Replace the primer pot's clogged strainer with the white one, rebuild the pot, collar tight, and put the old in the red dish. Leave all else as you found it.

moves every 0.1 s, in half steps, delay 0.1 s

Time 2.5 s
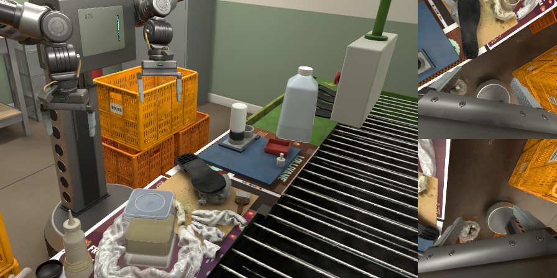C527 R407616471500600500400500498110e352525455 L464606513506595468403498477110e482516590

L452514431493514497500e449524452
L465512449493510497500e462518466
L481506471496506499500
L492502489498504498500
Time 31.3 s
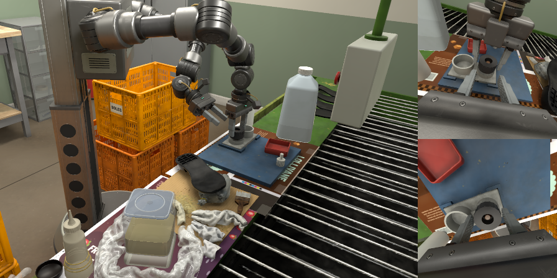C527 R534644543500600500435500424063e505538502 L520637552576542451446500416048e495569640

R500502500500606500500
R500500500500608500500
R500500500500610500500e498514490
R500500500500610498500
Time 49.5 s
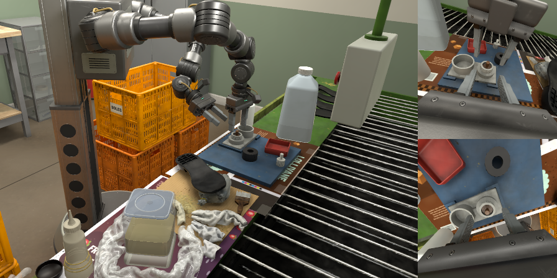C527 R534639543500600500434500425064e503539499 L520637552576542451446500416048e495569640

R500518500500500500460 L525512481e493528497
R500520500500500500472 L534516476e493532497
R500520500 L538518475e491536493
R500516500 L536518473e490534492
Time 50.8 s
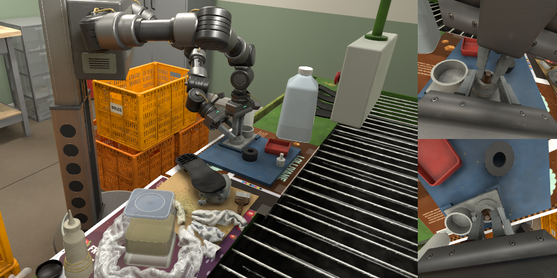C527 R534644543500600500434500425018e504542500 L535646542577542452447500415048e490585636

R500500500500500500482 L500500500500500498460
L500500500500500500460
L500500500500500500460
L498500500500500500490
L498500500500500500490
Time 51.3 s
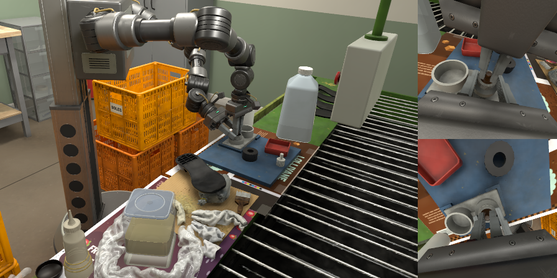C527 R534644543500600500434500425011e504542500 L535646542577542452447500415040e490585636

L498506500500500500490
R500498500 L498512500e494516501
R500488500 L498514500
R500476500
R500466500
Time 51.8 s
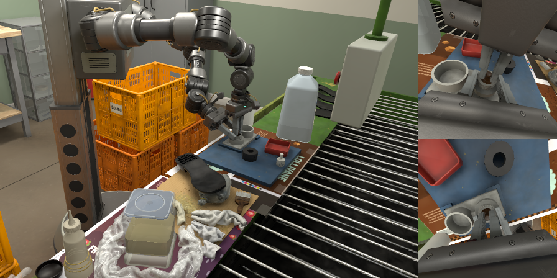C527 R534644543501600499434500425011e504542500 L535646542577541452447500415041e489586637

R500460500
R500442500
R506432499500502502500
R533442492500516502500
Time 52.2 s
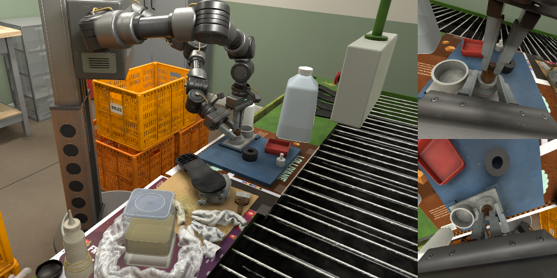C527 R534636543501600500434500425011e503537498 L535646542577541452447500415041e489586637

R562468483500530500500
R582486480500538500500
R587496477500540498500
R589504476500540498500
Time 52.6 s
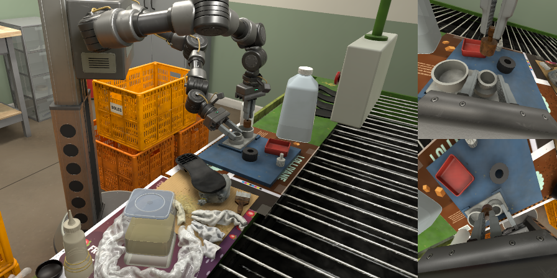C527 R545627541500600500421500439011e503534502 L535646542578541452447500415040e489586637

R587510475500540498500
R581524478499538496500
R572540481499538496500
R549546488500532498500
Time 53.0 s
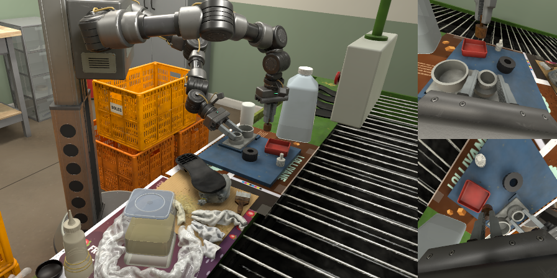C527 R563629536501600500407501464011e508540513 L535646542578541452447500415040e489586636

R525546492500524498500
R508532497500512498500
R502516498
hold
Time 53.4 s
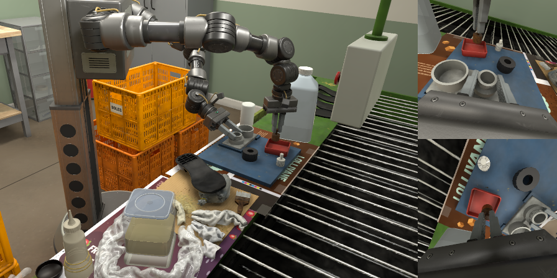C527 R569637535502600500402502481011e510549520 L535646542578541452447500415040e489586636

R502502500
hold
hold
L498514500503502504510
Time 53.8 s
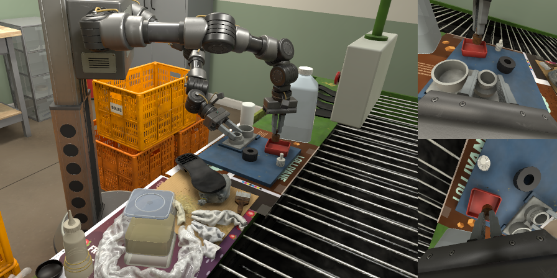C527 R569637535502600500402502481011e510549520 L535646542578541452447500415040e489586636

L498514500503502504509
L500510500
hold
R502502500 L498508502
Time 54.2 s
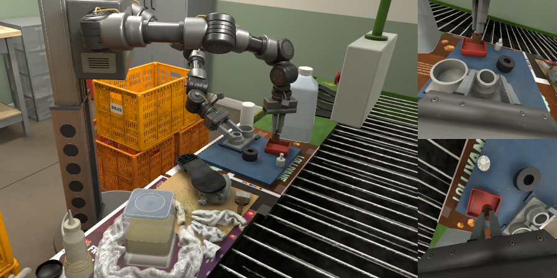C527 R569637535502600500402502481011e510549520 L535647542577541451446500416049e489586637

R502512500 L489492508
R500522500 L477474518
R500530500 L457460532
R498538500 L436458543
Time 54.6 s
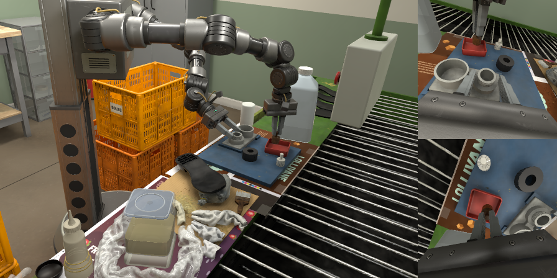C527 R569640535502600500402502481011e510551521 L533644543576542451446500416049e490585639

R498534502500500500500 L440466541e514478534
R500522500 L457478532e510482521
R502510500 L478490516e504492510
R500504500 Le500500502
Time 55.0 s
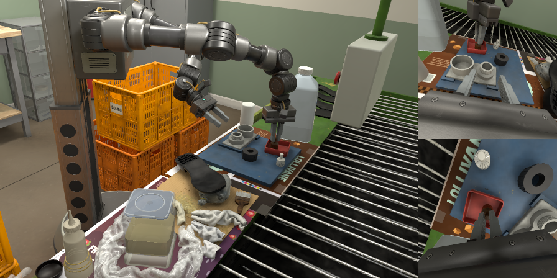C527 R569646535502600500402502481011e510556522 L521637551576542451446500416049e493581647

L498500500
hold
hold
hold
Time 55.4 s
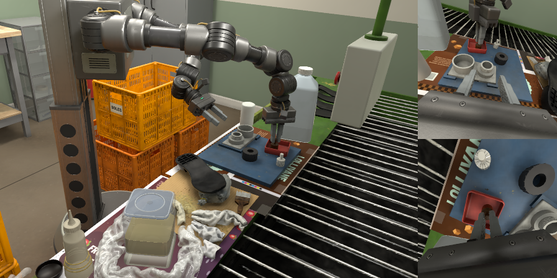C527 R569647535502600500402502481011e510556522 L520637552576542451446500416049e493581648

R500500500500500500529
hold
hold
hold
R500500500
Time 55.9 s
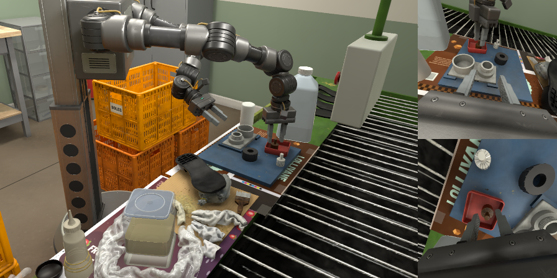C527 R569647535502600500402502481040e510556522 L520637552576542451446500416049e493581648

hold
R500488498 L500488500502502502500
R500464498500502500500 L501468504505506505500
R500452474500506500500 L512454522510510512500
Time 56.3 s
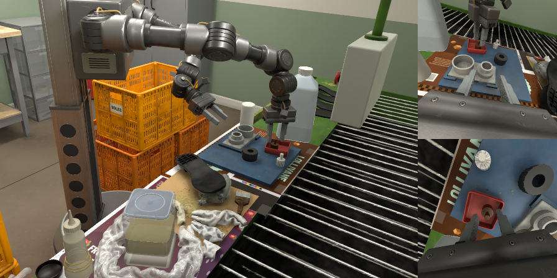C527 R569645534502600500402502481040e510555522 L520635552575544451445501416049e493582648

R499458435500510502500 L529450550515516516500e491538579
R502476404500514502500 L548464577520518519500e499508579
R502494394500514502500 L556484590522520521500e507474576
R500510409500512502500 L559500595522520523500e511452573
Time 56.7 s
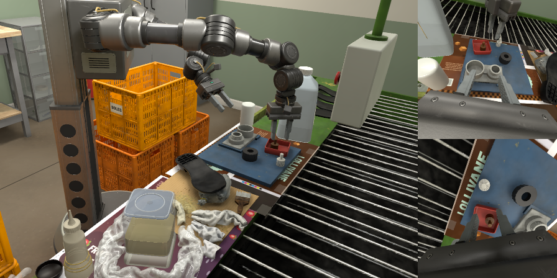C527 R570638520501600500401501489040e509550516 L526626564563558449436502423049e492588663

R500520439500510502500 L559504595522520523500
R501522469 L555504596522518521500
R502512489498502500500 L552504592520518521500
R500506498 L544502578517516517500
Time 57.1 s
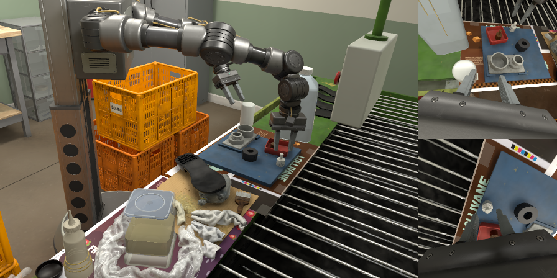C527 R571641509500600500400500495040e509555513 L538627584546574451425502434049e493578678

L534500555513512514500
L520502533508506509500
L508500513
L501500504502500500500
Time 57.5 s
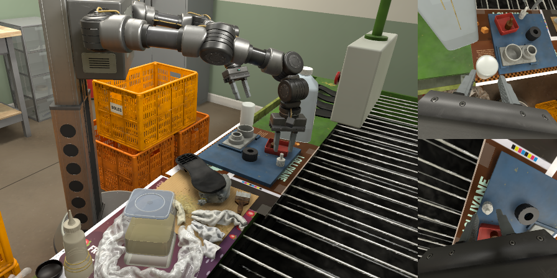C527 R571642508500600500400500495040e509556513 L544628595535582454420500439049e494571682

hold
hold
R500512500 L500500498500500500535
R498526500
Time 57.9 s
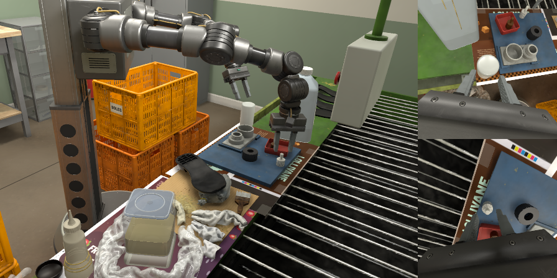C527 R571642509500600500400500495040e509556513 L544628595535582454421500439049e494571682

R498530502
R500524500
R500514500
hold
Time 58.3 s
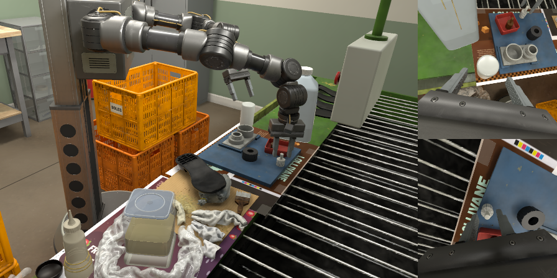C527 R570648509500600500400500495040e509560514 L544628595535582454420500439084e494571682

hold
hold
R500500500500500500460
hold
hold
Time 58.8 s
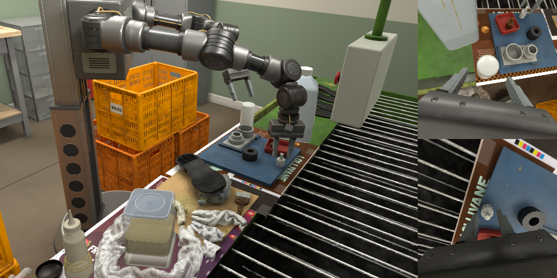C527 R570648509500600500400500495034e509560514 L544628595535582454420500439084e494571682

hold
hold
hold
R500488500
R500466500
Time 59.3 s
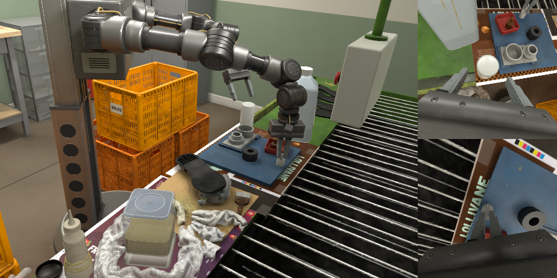C527 R570648509500600500400500495011e509560514 L544628595535582454420500439084e494571682

R495440505
R486420513502502498500
R467428530501502496500
R444452550501500494500
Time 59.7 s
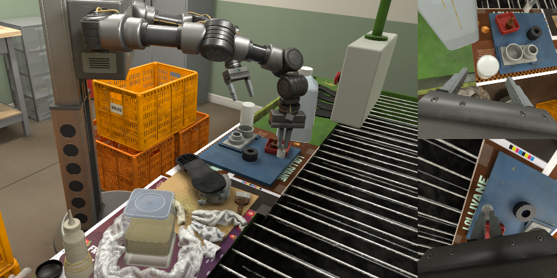C527 R569637510501600500400501496011e508550509 L544628595535582454420500439084e494571682

R428476567501498492500
R423488574502500489500
R422496576502500489500
R420500577501500492500
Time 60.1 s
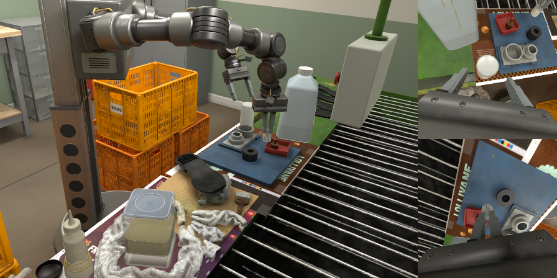C527 R556630522508600500400508496011e501541492 L544628595535582454420500439084e494571682

R420504575501500494500
R423508572501500494500
R435516560501500494500
R458524540501500496500
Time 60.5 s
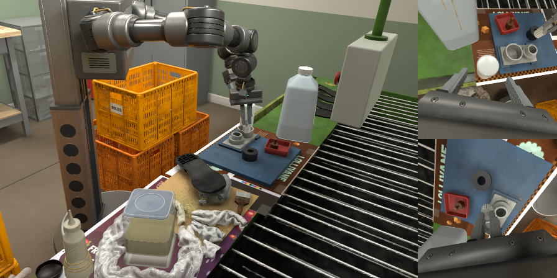C527 R539630537515599501401515496011e499541488 L544628595535582454420500439084e494571682

R479522522502500498500
hold
R498504500
hold
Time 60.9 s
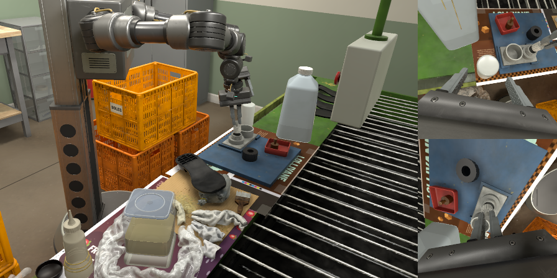C527 R533634543517599501402517496011e500543490 L544628595535582454420500439084e494571682

hold
hold
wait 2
R500508502
R500514502502500498500
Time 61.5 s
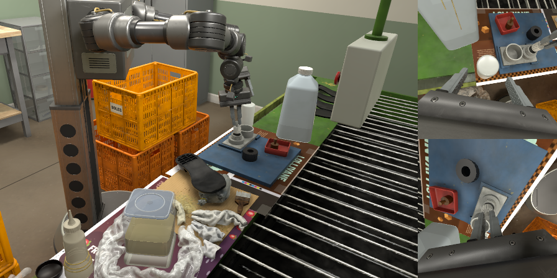C527 R533634542517599502402517496011e500543489 L544628595535582454420500439084e494571682

R498514502
R496508501500500500500
R498508500499500508500
R502510500499500516500
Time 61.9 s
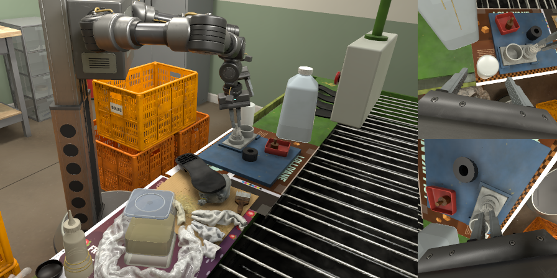C527 R532637543517599502402517496011e501545489 L544628595535582454420500439084e494571682

R506518501498500523500
R509528503498500525500
R506532501499500516500
R502528500
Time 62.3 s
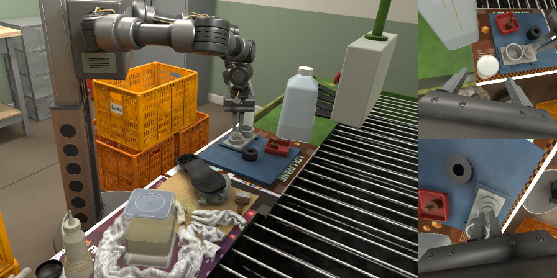C527 R534642543501600500400501496011e503547495 L544628595535582454421500439084e494571682

R498516498
hold
hold
R500500500
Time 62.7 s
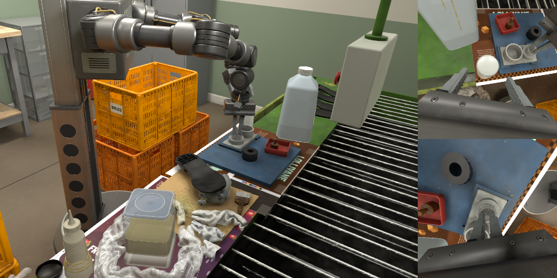C527 R534644543500600500400500496011e504550496 L544628595535582454420500439084e494571682

R500500500500500500540
R500500500500500500540
R500500500500500500540
R500500500500500500540
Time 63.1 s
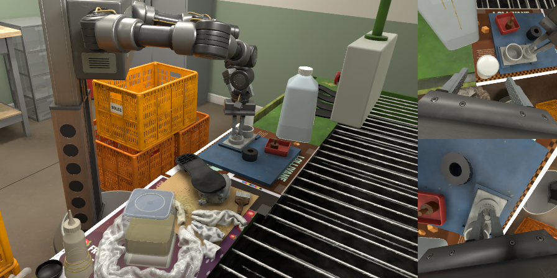C527 R534644543500600500400500496022e504550496 L544628595535582454420500439084e494571682

R500500500500500500540
R500500500500500500532
hold
hold
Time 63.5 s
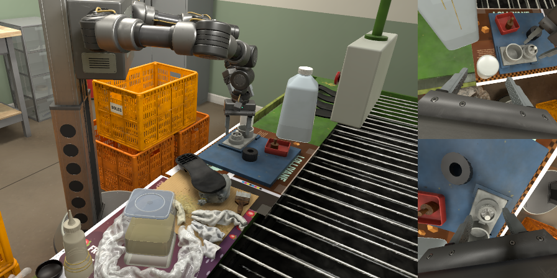C527 R534645543500600500400500496073e504550496 L544628595535582454420500439084e494571682

R500496500
R501478496500498500500
R507462483500496500500
R521466448500490500500
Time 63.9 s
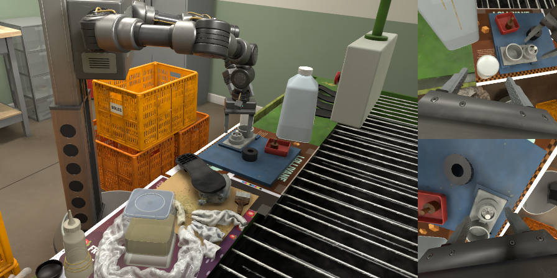C527 R534642542500600500400500495075e504549496 L544628595535582454420500439084e494571682

R534486413500486500500
R539504398500484500500
R537518406500484500500
R525530435498486500500
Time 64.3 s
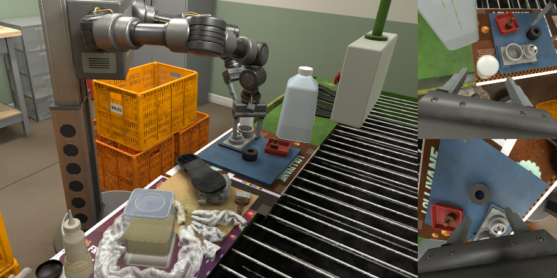C527 R542640525500600501401500485075e500546488 L544628595535582454420500439084e494571682

R513536467498490500500
R504526489
R502512498
R500504500
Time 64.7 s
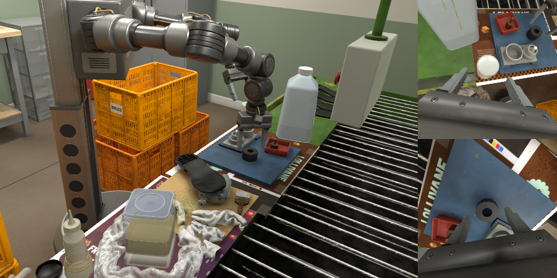C527 R544646518499600500402499479075e500549487 L544628595535582454420500439084e494571682

hold
hold
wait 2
R500516500
R500534500
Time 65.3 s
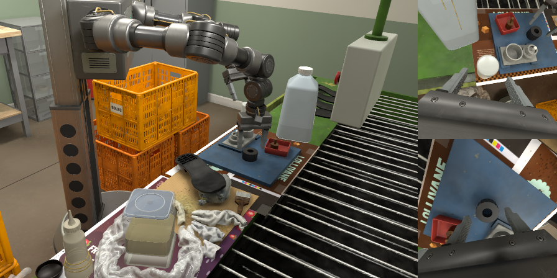C527 R544646518500600500402500479075e500550487 L544628595535582454420500439084e494571682

R500540500
R500534500
R498520500
hold
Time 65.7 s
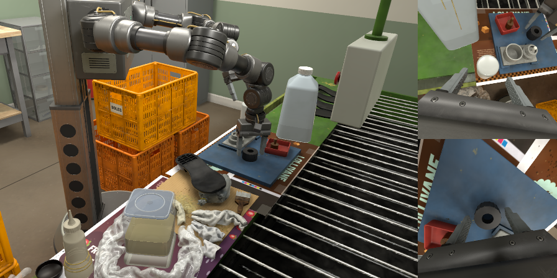C527 R545653518500600500402499479075e500554488 L544628595535582454420500439084e494571682

hold
hold
R502500500502500500460
R502500500502500500460
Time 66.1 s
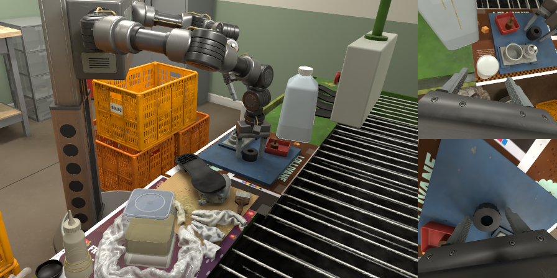C527 R544654518500600500402500479075e500555488 L544628595535582454420500439084e494571682

R500500500500500500460
R498498500500500498460
R498498500500500500490
R500500500500500500490
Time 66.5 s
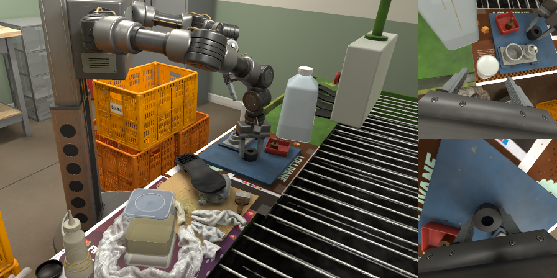C527 R544654518500600500402500479053e500555487 L544628595535582454420500439084e494571682

R500496502500500500490
R500476500
R498450502500498500500
R495426509499492496500
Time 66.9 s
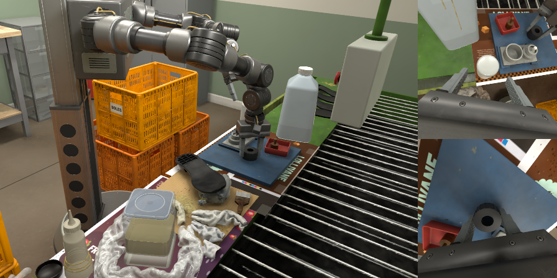C527 R545652518500600500402500479053e500554487 L544628595535582454420500439084e494571682

R490412524498486490500
R477426555498480488500e491446495
R463454581500476486500e499462508
R459484592500476486500
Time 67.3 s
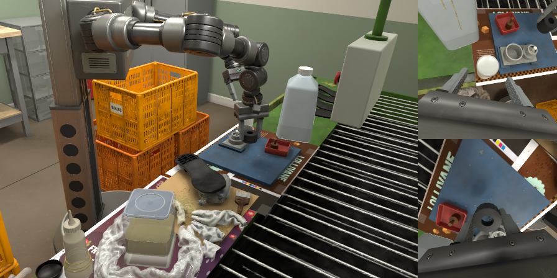C527 R542636524506600500405506470053e498543484 L544628595535582454420500439084e494571682

R462502588500478488500
R472518564500482490500
R484524537501488492500
R493518515
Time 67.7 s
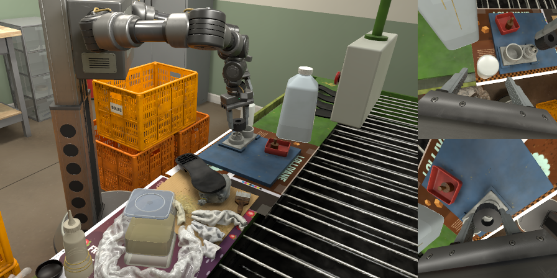C527 R534636541516599501412515455053e500542489 L544628595535582454420500439084e494571682

R497508505500498500500
hold
hold
hold
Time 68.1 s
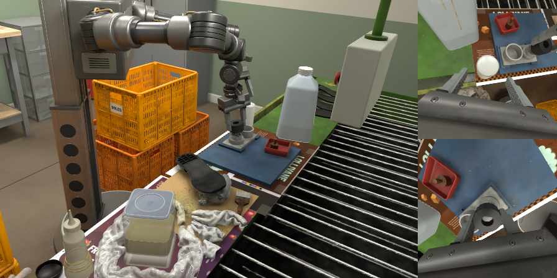C527 R533638543517598502413516453053e501544491 L544628595535582454420500439084e494571682

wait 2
R500510498
R502522498
R502522500
R502514500
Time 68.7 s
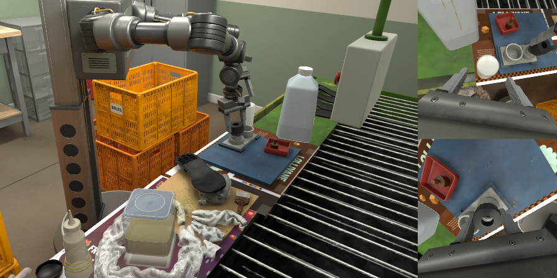C527 R533640543517598502413516453053e501545491 L544628595535582454420500439084e494571682

R504506499500502502500
R504504501499502508500
R504504501498500514500
R502504502497500519500
